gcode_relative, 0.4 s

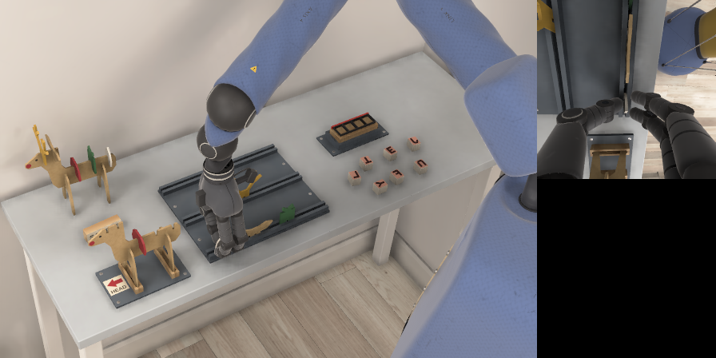R 605 48 33, -8 2 -100, -93 36 8, 11, tips 0 -17 175, 15 16 177, -15 16 177. Camera -151 1002 1416, 40 -59 -70, -79 -61 5

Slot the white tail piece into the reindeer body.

G91 G1 X0.2 Y0.3 Z-0.7 A0.0 B0.0 C0.0 S5.8
M100 (thumb) 0.0 5.1 0.1
M100 (index) 0.0 -4.9 0.2
M100 (middle) 0.0 -3.9 0.1
